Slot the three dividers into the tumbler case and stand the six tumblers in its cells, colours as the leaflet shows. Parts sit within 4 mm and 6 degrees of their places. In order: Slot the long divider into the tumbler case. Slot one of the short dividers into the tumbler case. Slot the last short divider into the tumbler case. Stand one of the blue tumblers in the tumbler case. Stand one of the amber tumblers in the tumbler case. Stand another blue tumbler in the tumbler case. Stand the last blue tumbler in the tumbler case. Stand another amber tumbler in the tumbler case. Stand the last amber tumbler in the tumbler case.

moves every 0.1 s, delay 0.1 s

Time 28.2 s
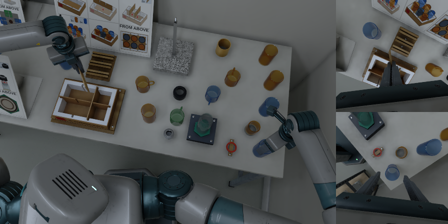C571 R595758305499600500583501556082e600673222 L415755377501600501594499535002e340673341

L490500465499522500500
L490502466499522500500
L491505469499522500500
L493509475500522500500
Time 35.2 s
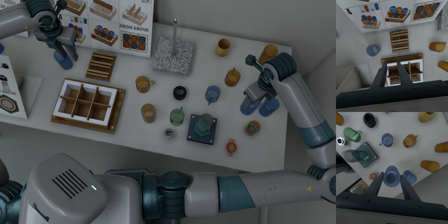C571 R577743342500600500583500556057e612698266 L409742386500600500598500480033e337671339

R484499513e495530536 L499501518
R484498511e495515529 L499501515
R484498509e495507524 L498501514
R484499510e495505522 L497501514
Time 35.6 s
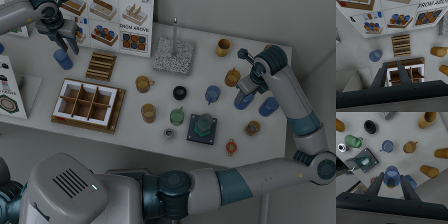C571 R572744347500600500583500555057e611711279 L409743394500600500598500480033e340672341

R485499510e496502519 L498501514
R480499512e495502522 L498501515
R466498517e490502535 L499502519
R451498521e485501547 L498502520
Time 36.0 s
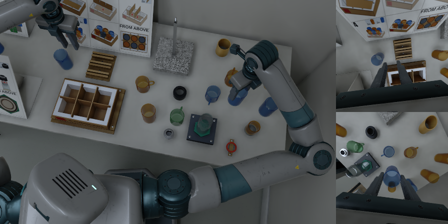C571 R566744351500600500583500555057e609712286 L408743399500600500598500480033e343674343

R440499522e481497553 L498501514
R436499519e479491552 L498501506
R435498513e478484548
R435497509e476477544 Le502499501
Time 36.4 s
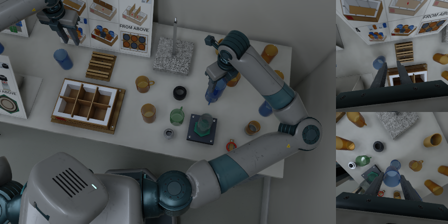C571 R546744359501600500583499555057e603711303 L408744404500600500598500480033e346675345

R434498506e475474542
R433499504e470472543
R433499503e468473542
R433499501e463480544
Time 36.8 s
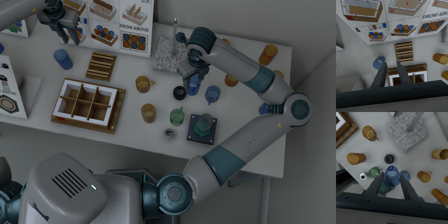C571 R523744361501600500583499555057e594702319 L408744404500600501598500480033e346674344

R433499498e458485545
R433499495
R433499493
R433499492
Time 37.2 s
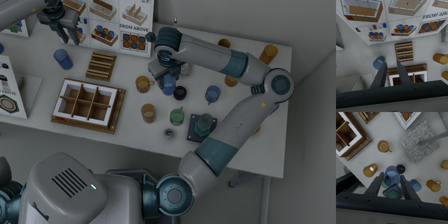C571 R499744361501600500583499555057e579696334 L408744404500600501598500480033e346674344

R433499491
R434499490
R434499488
R435499487e441489528
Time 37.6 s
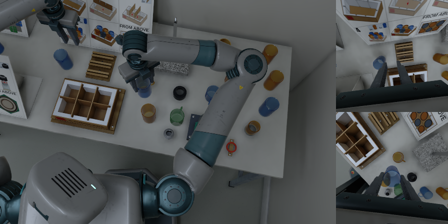C571 R476744358501600500583499555057e560693349 L408744404500600500598500480033e346674344

R435499485e439490525
R435499485
R435499484
R436499485
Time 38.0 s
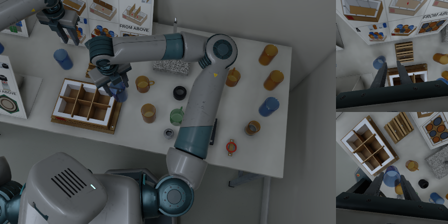C571 R453744353501600500583499555057e538689358 L408744404500600501598500480033e346674344

R436500485
R437501485
R439503485
R445506486
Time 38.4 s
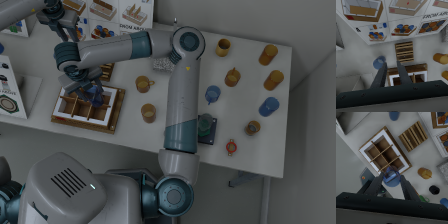C571 R430745348501600500583499555057e515687362 L408744404500600501598500480033e346674344

R458511489
R474514493
R488510496
hold
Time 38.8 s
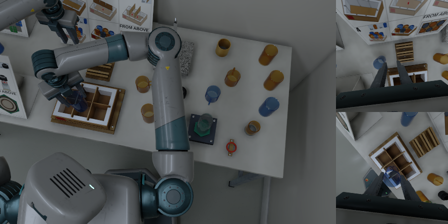C571 R416749345501600500583499555057e498688363 L407744404500600501598500480033e346674344

hold
R501499499
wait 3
R502499500 L502499499
R503499500 L503499499
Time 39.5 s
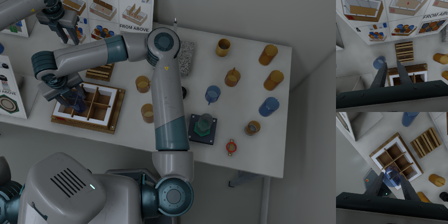C571 R415750345500600500583500555057e497689363 L407744404500600501598500480033e346674344

hold
hold
hold
R501501498
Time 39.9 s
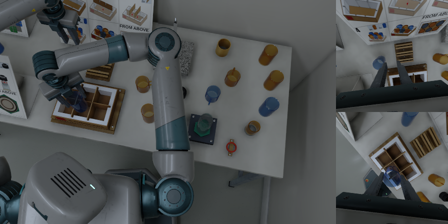C571 R416750345500600500583500555057e498689363 L408744404500600501598500480033e346674345

R501509498
R500519498
R500528498
R500534498
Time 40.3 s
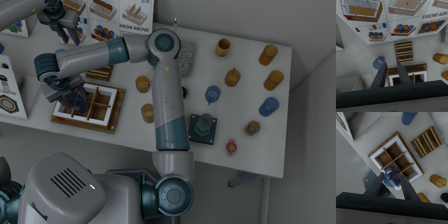C571 R416754345501600500583499555057e498691363 L408744404500600501598500480033e346674345

R501534499
R501532499
R501524499e503515502
R501517498e502509501
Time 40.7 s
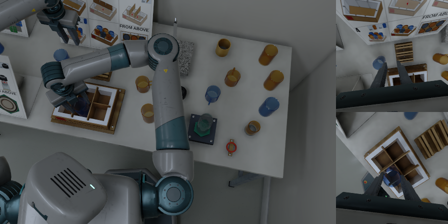C571 R416766344501600500583500555057e497699364 L408744404500600501598500480033e346674345

R501508499
hold
hold
R501500499
hold
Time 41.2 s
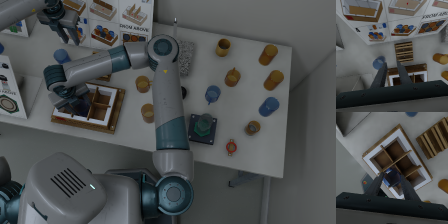C571 R416769344500600500583500555057e498701364 L408744404500600501598500480033e346674345

R501500499500500500525
hold
hold
hold
R500497499
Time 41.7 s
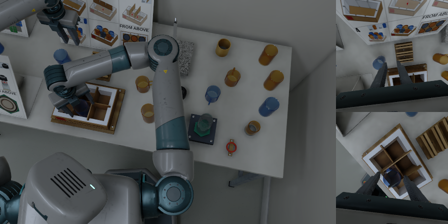C571 R416770344500600500583500555082e498701364 L408744404500600501598500480033e346674345

R500487499
R502475499
R508462500
R517455501
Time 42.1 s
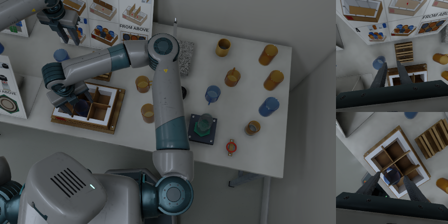C571 R416764344500600500583500555082e498699364 L408744404500600501598500480033e346674345

R534462504
R550476506 L503499498500500501540
R562489508 L510499492500498501540
R566496509 L520500483500495500540
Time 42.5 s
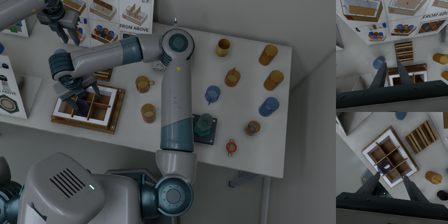C571 R428753346500600500583500556082e508691364 L408744404500600501598500481051e346674345

R566498508 L532501472500491500515
R566499507 L541501463500489500500
R566499508 L548501458500487500500
R566499508 L551502456500487500500
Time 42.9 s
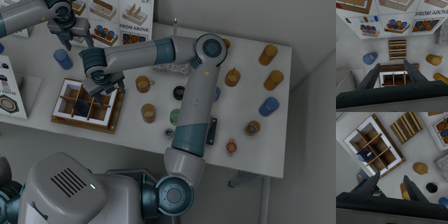C571 R452752350500600500583500556082e532693360 L420745394500600501600501491082e349672345

R565500508e564506474 L551502456499486499500
R565500507e565505469 L550502456499486499500
R565499506 L550502455499486499500
R565499505 L550503455500487500500e538487503
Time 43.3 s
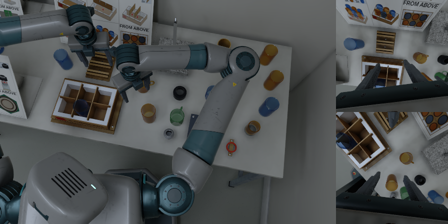C571 R475752353500600500583500556082e556695351 L438746379500600501600500509082e358668347

R565499504 L550503455500487500500e541487502
R565499503 L549502456500487499500e543487501
R565499502 L549502456499487499500e544490500
R564499501 L549503455499488499500
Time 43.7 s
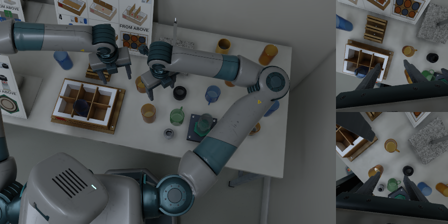C571 R498752355500600500583500556082e577698337 L456747364499600501597500525082e373663347

R565499500 L549506455500488499500
R565499499 L548509456500488499500
R565498498 L545516459500486499500
R564499497 L539521464499484499500e548501496
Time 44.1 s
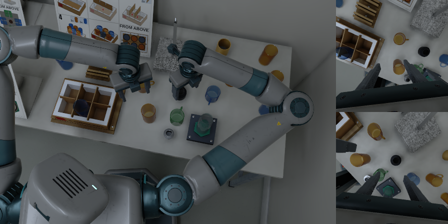C571 R522752355499600500583501556082e593701319 L474750348499600501592500539082e390659346

R564499496 L527524474500485499500
R564499495 L515521485500488499500
R564498493 L506514493
R564498493
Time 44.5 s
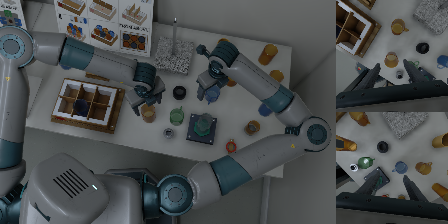C571 R545752354499600500583501556082e604704300 L483758340500600501584500554082e403659345

R564499492 L499501499500499500500
R565499491
R565499491 L499499499500500500500
R565498491
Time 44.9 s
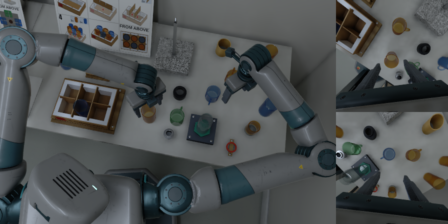C571 R568752352499600500583501556082e610705283 L483759340500600500583500556082e404660345

R564499491
R564499491
R562503491
R557507492
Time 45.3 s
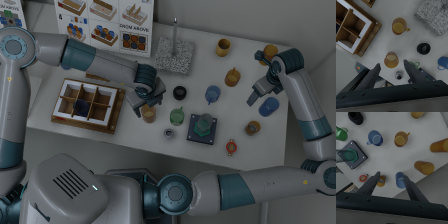C571 R591752349499600500583501556082e612706271 L484759340500600500583500555082e404660345

R543513494
R526517496
R511513498
hold
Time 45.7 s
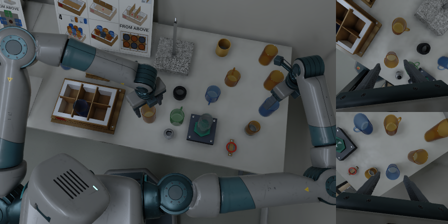C571 R606758347500600500583501555082e613706265 L484759340500600500583500555082e404660345

hold
hold
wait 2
L498499499
R497498499
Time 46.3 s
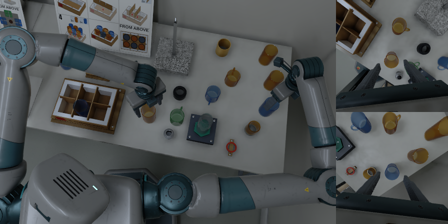C571 R606759347500600500583500555082e613706264 L484759340500600500583500555082e404660345

hold
L498499499
hold
hold
hold
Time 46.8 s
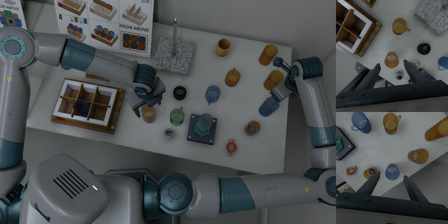C571 R606758347500600500583500555082e613706264 L483759340500600500583500555082e404660345

L498507500
L498514500
L498522500
L499524500
L499523499
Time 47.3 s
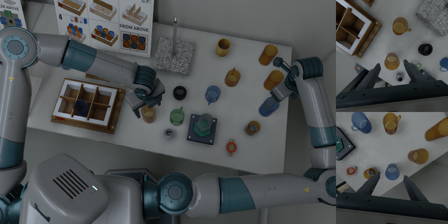C571 R606758347500600500583500555082e613706264 L483763340500600500583500555082e404663346

L499519499
L499511498
hold
L499500499
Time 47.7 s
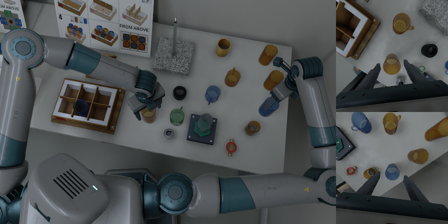C571 R606758348500600500583500555082e613706264 L483770340500600500583500555082e406667348

L499499499500500500460
L499499499500500500460
L499499499500500500460
L499499499500500500490
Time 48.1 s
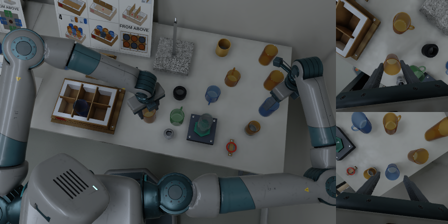C571 R606758347500600500583500555082e613706264 L483770340500600500583500555057e406667348

L499499499500500500490
L499499499500500500490
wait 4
L499488499
L499475499
L497458500e490479492
L493447501e485474490
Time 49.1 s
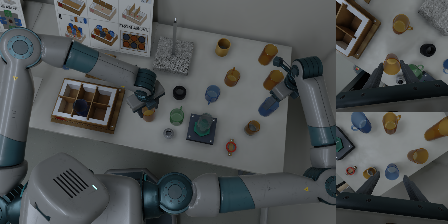C571 R606759348500600500583500555082e613706264 L483765341500600500583500555057e405665347

L486441504e477472489
L478442508e470474490
L466450512e461480492
L456460516e453485494
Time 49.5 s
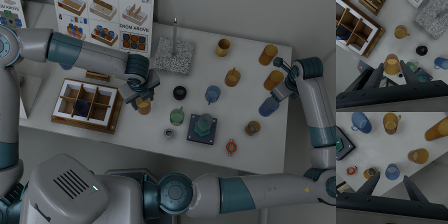C571 R606758347500600500583500555082e613707264 L477746343500600500583500555057e397655344

L447475519e448493497
L442486520e445500498
L439495519e443504497
L437498516e442506494
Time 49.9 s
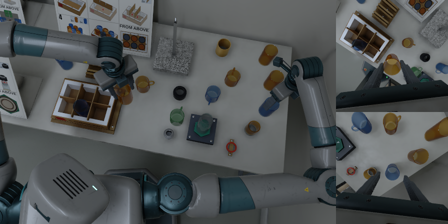C571 R606758348500600500583500555082e613706264 L459737349500600500583500555057e378651342

L436499511e442506491
L435499505e440506487
L435499500e441507484
L435499495e441508480
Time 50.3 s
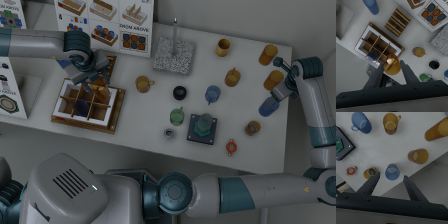C571 R606758348500600500583500555082e613707264 L437737353500600500583500555057e357653338

L435499491e442508476
L436499488e443509473
L438503487e446512472
L444507488e451515473
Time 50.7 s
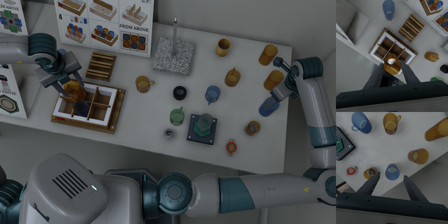C571 R606758347500600500583500555082e613707264 L414737351500600500583499555057e335656330

L458514490e464516482
L473517493e479514491
L487514496e491509498
hold
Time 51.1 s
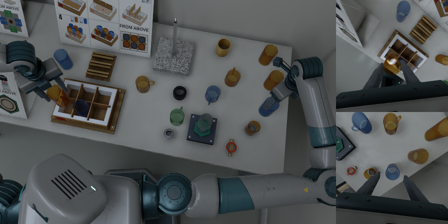C571 R606758347500600500583500555082e613706264 L400742348500600500583500555057e320662322

hold
hold
hold
R499502499 L499508500
R499506500 L499518500
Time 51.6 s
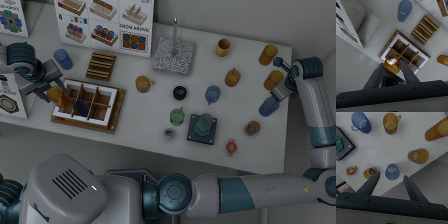C571 R606758347500600500583500555082e613707264 L400743347500600500583500555057e320663322

R499511500 L500528500500500499500
R499513500 L500532500e501517510
R499515500 L499535499e502518511
R499515499 L499536498e502518511
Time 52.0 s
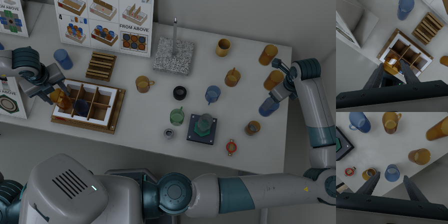C571 R606762348500600500583500555082e613707264 L400752348500600500583500555057e320667324

R499515499 L499535498500500500500e503519512
R499513499 L500532499e503518511
R499511499 L499525499e503515509
R500508499 L499517499e501511506
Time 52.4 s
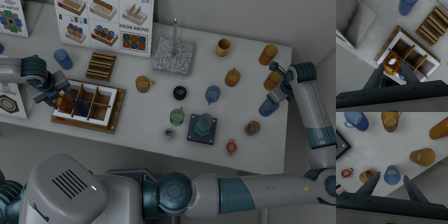C571 R605768348500600500583500556082e613707263 L400765348500600500583500555057e320673328

R500504499e500504501 L499509499e500505503
hold
R499499499
R499499499500500500460
